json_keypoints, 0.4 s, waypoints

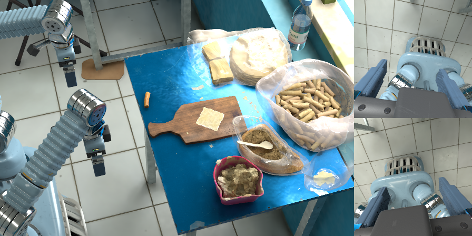R 356 -139 913, 0 0 -100, 0 -100 0, 94. L 337 179 913, 0 0 -100, 0 -100 0, 94. Camera 322 -993 2286, 17 55 -82, 96 -28 1
{"right": {"points": [355.8, -138.9, 1032.9, 355.7, -81.9, 912.9, 355.6, -195.9, 912.9]}, "left": {"points": [337.6, 178.7, 1032.9, 337.5, 121.7, 913.0, 337.4, 235.7, 912.9]}}

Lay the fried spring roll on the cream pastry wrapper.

{"right": {"points": [355.8, -139.2, 1032.6, 355.6, -82.1, 912.6, 355.6, -196.1, 912.5]}, "left": {"points": [346.5, 178.9, 1030.5, 341.7, 122.2, 911.8, 348.2, 230.0, 909.3]}}
